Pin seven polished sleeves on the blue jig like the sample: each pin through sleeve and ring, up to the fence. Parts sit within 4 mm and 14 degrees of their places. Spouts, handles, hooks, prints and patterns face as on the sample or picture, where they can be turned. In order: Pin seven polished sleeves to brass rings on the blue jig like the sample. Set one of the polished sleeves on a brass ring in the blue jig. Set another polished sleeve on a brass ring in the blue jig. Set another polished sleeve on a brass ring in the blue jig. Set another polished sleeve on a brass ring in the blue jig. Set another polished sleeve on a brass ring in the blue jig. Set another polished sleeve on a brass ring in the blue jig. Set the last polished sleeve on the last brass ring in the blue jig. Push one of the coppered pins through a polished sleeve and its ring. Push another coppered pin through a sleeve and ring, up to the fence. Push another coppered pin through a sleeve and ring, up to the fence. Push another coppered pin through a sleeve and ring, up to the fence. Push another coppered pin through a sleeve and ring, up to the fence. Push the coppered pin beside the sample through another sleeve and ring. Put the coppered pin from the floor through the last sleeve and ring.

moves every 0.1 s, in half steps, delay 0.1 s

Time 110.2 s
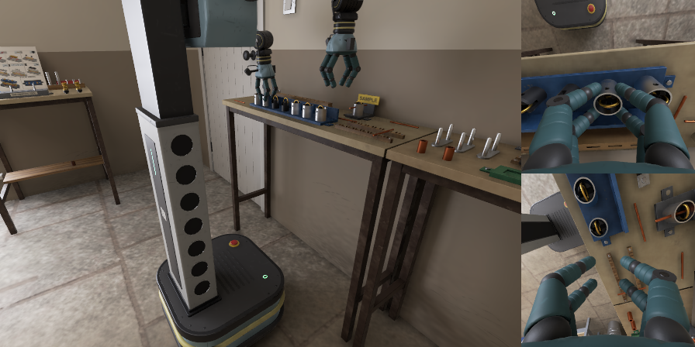C525 R558526469500600500596500528032t519476631i519524631m481524631r481476631e568444398 L503549547507600504451500587017t519516630i519483631m481483631r481516631e435469576

Lt500503500i500497500m500497500r500503500
Lt500505500i500495500m500495500r500505500
Lt500507500i500492500m500493500r500508500
Li500494500
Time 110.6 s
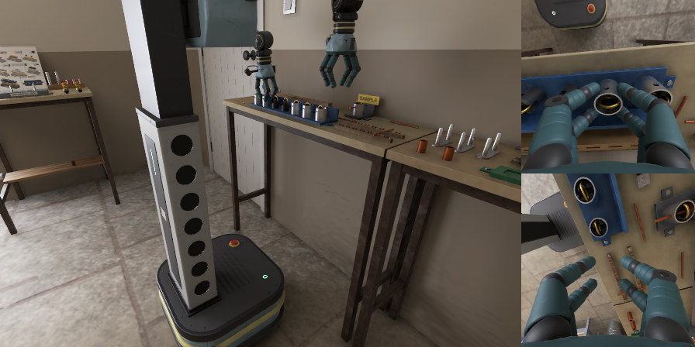C525 R558526469500600500596500528032t519476631i519524631m481524631r481476631e568444398 L503549547507600504451500587021t519519630i519481631m481481631r481518631e435469576

Lt500503501i500497500r500504500
Lr500501500
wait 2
L499492499
L499482499
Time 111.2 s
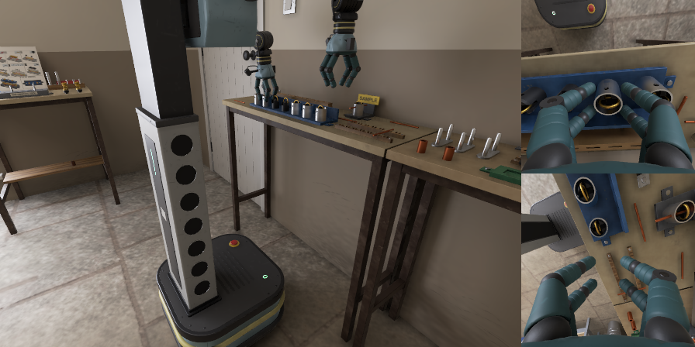C525 R558526469500600500596500528032t519476631i519524631m481524631r481476631e568444398 L503549547507600504451500587033t519525631i519475631m481475631r481525631e435469576

L499460501
L500442506
L505436523500504500500
L511444545500506500500
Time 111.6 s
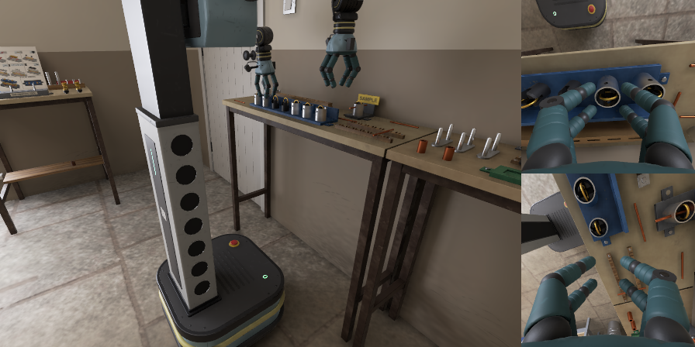C525 R558526469500600500596500528032t519476631i519524631m481524631r481476631e568444398 L503546547507600504451500587033t519525631i519475631m481475631r481525631e433467576

L519462579500510500500
L523480606500514500500
L529492626501516499500
L531498635501518499500
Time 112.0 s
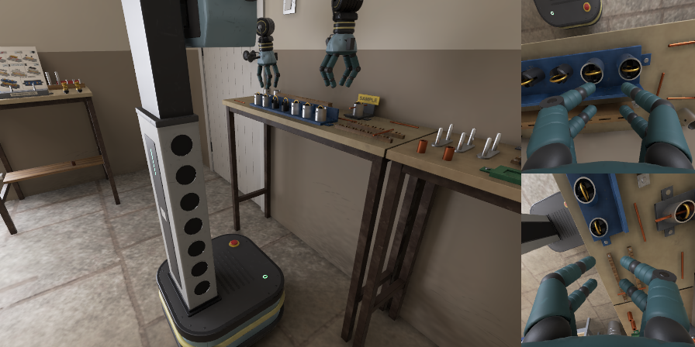C525 R558526469500600500596500528032t519476631i519524631m481524631r481476631e568444398 L506537558507600503455500589033t519525631i519475631m481475631r481525631e430465576

L531498637501518499500
L533498639501518499500
L531500635503518500500e545498500
L530504628504516499500
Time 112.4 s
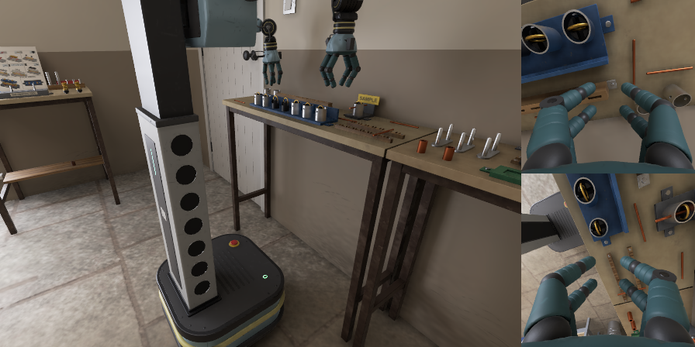C525 R558526469500600500596500528032t519476631i519524631m481524631r481476631e568444398 L512537581508600502465501594033t519525631i519475631m481475631r481525631e433465577

L526518606504514499500
L521532581504510499500
L511538548
L505532523503504500500
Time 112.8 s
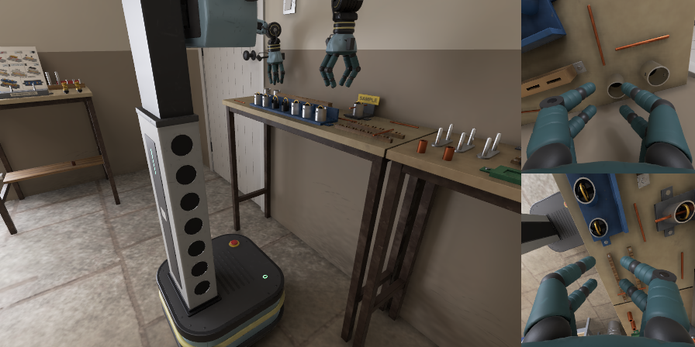C525 R558526469500600500596500528032t519476631i519524631m481524631r481476631e568444398 L517539600508600501473501596033t519525631i519475631m481475631r481525631e441466576

L501520507
hold
L499502499501500499500
hold
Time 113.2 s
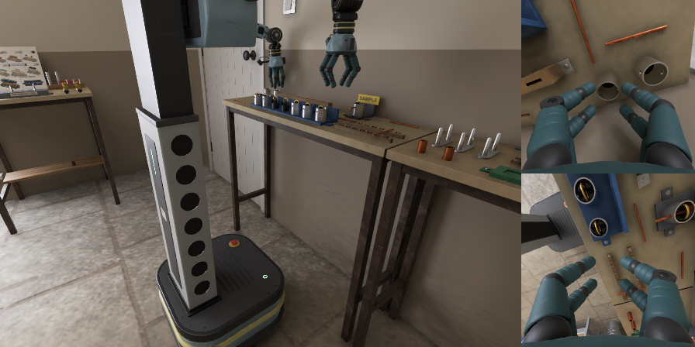C525 R558526469500600500596500528032t519476631i519524631m481524631r481476631e568444398 L517544603508600502475500597033t519525631i519475631m481475631r481525631e444468576

hold
L499508499
L499518499
L499528499
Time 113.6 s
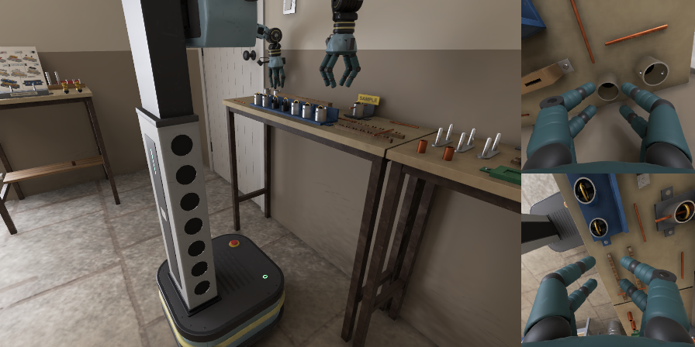C525 R558526469500600500596500528032t519476631i519524631m481524631r481476631e568444398 L517544603509600502475500597033t519525631i519475631m481475631r481525631e444468576

L499532499
L499530499
L499524499
L500518497
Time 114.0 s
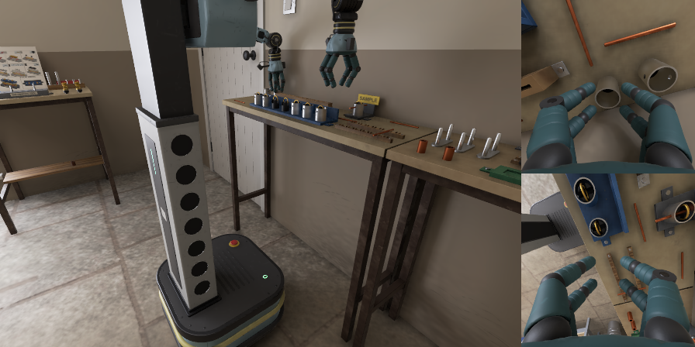C525 R558526469500600500596500528032t519476631i519524631m481524631r481476631e568444398 L518549604508600502474500597033t519525631i519475631m481475631r481525631e445470575

hold
L499504499
L499500499
Lt500494500i500506500m500504501r500495500
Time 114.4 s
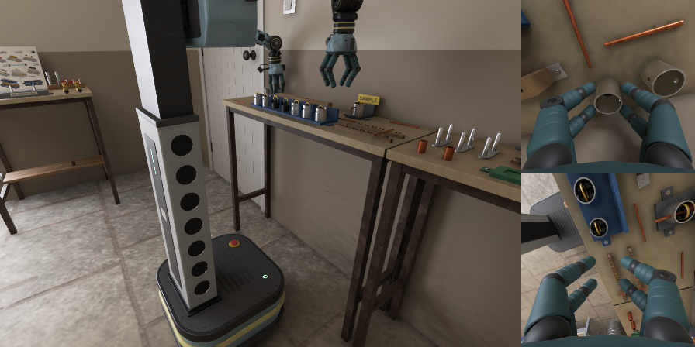C525 R558526469500600500596500528032t519476631i519524631m481524631r481476631e568444398 L518551603508600502475500597033t519525631i519475631m481475631r481525631e446471575

hold
Lt500494500m500504500r500495500
Lt500494500i500506500m500506500r500495500
Lt500494500i500506500m500506500r500495500
